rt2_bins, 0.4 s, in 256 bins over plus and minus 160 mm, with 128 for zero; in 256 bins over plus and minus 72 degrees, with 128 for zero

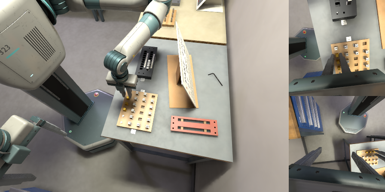R 393 -262 1074, 0 0 -100, 0 100 0, 128. L 430 100 854, 0 0 -100, 97 26 0, 22. Base. Camera 701 -162 1540, -24 38 -89, 89 44 -5

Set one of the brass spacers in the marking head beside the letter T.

0 128 128 128 128 128 128 0 128 129 127 128 128 128 211 128 128 128
